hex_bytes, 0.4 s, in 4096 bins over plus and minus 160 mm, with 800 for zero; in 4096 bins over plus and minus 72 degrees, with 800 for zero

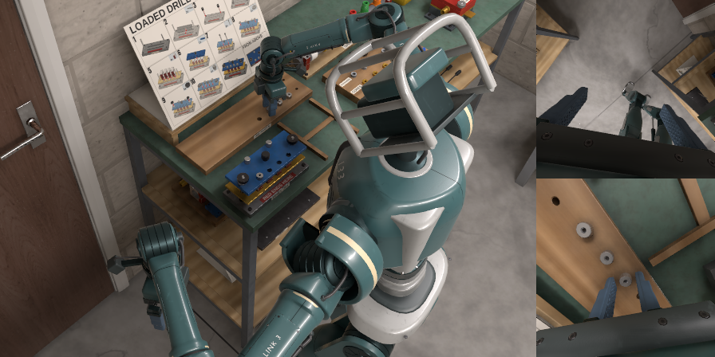R 54 1247 1222, 0 100 0, 41 0 -91, 30. L -154 1100 544, 0 100 0, 19 0 98, 110. Base. Camera 1286, 3 79 61, 100 -4 0

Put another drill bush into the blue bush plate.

8047FF82C800800800BA2800800800800800800000800800800
